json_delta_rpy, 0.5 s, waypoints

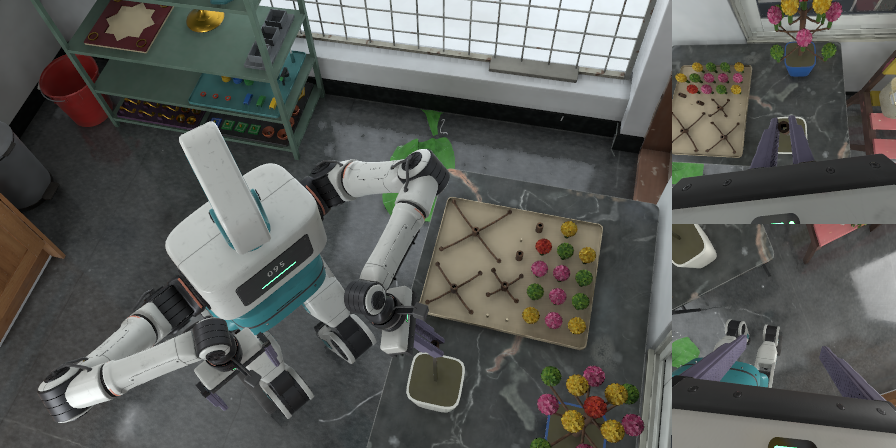R 300 -199 329, 0 0 -100, 0 -100 0, 128. L 509 145 324, 37 33 -87, 67 -74 1, 17. Base. Camera 865 -186 1671, -47 23 -85, 63 76 -14

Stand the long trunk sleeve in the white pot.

{"right": {"position": {"x": 0.0, "y": 0.1, "z": 0.0}}, "left": {"position": {"x": 0.2, "y": -0.2, "z": -142.8}, "rotation": {"roll": 0.0, "pitch": -0.1, "yaw": 0.0}, "grip": 0.00}, "base": {"forward": -0.2, "left": 0.0, "turn_left": 0.0}}
